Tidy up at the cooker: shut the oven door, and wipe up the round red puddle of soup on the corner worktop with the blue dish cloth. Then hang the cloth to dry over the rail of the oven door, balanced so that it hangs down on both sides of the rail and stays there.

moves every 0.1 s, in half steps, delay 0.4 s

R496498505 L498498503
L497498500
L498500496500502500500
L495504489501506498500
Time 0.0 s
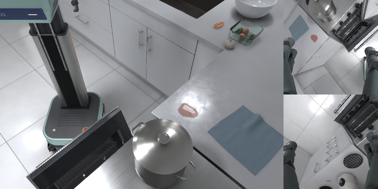C551 R364625352500600500600500500126t500425646i512574647m488574647e334593421 L457603436532579449408539502126t500575645i512426647m488426647e477574533

L495510479503510500500
L493518468504514498500
L492524460506518499500
L490532456506522499500
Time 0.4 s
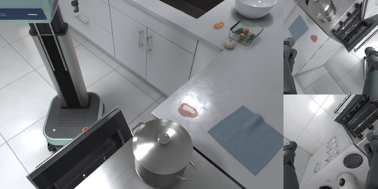C551 R364624352500600500600500500126t500425646i512574647m488574647e334592421 L457604434531580448408539504126t500575645i512426647m488426647e478574531

L488538449504524501500
L486546445505524504500
L483552445505524504500
L477560446504526505500
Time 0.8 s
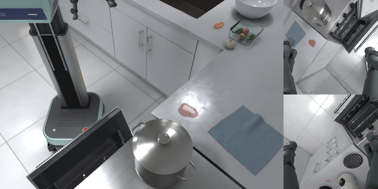C551 R364624352500600500600500500126t500425646i512574647m488574647e334592421 L455610424524582448410539520126t500575645i512426647m488426647e485576520

L474566447504526508500
L472574450503524510500
L473576456503520510500
L471574464503518510500e517572453
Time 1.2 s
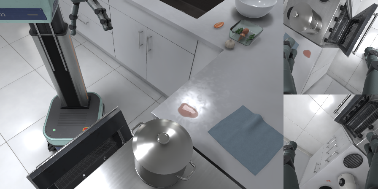C551 R364624352500600500600500500126t500425646i512574647m488574647e334592421 L451623412511585448414534538126t500575645i512426647m488426647e495585504

L471576472502516511500e513582455
Re500508497 L472572477502514511500e509586464
L475570484502512511500e503580472
L477562488501508508500e499574482
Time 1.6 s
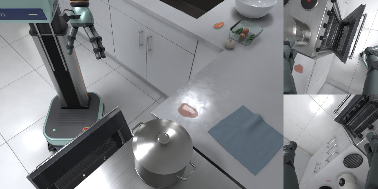C551 R365624352500600500600500500126t500425646i512574647m488574647e334592421 L445640402496586450418526551126t500575645i512426647m488426647e500601490

L480554493501506508500e497564488
L484544498500504507500e493552493
L487534501501502506500
R495500506 L490522503500502503500
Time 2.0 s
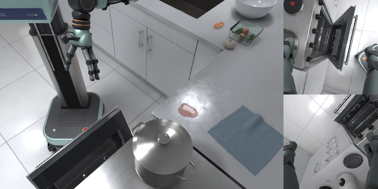C551 R365624352500600500600500500126t500425646i512574647m488574647e334592421 L440655398485586452421519558126t500575645i512426647m488426647e501618484

Re500508497 L496510502
hold
L498498503500500500500
hold
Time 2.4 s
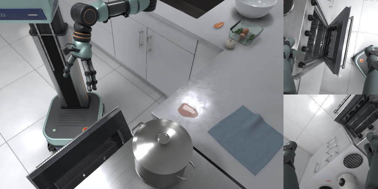C551 R365624352500600500600500500126t500425646i512574647m488574647e334592421 L438662397481586452421516559126t500575645i512426647m488426647e500627483

hold
hold
hold
L499500504
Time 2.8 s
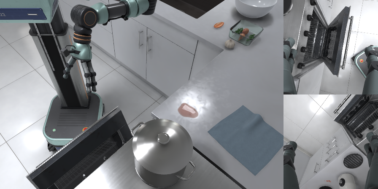C551 R365625352500600500600500500126t500425646i512574647m488574647e334593421 L437662397481586452421516560126t500575645i512426647m488426647e500630483

L498506503500500503500
L493516503
L490528503499502504500
L485542504501504506500
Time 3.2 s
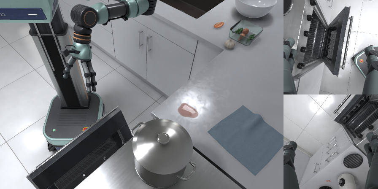C551 R365624352500600500600500500126t500425646i512574647m488574647e334592421 L438663397481586453421516560126t500575645i512426647m488426647e500629483

L484550505503502507500
L479562509503500510500
L476572512502500511500
L475576517502500511500
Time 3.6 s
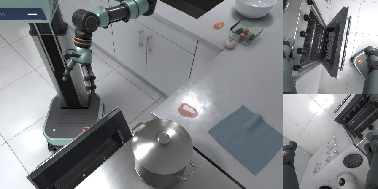C551 R365624352500600500600500500126t500425646i512574647m488574647e334592421 L436669397478586453422513561126t500575645i512426647m488426647e499633484

L475582524503496510500
L475584531506494509500
L473590540506494509500
L476590547506492509500
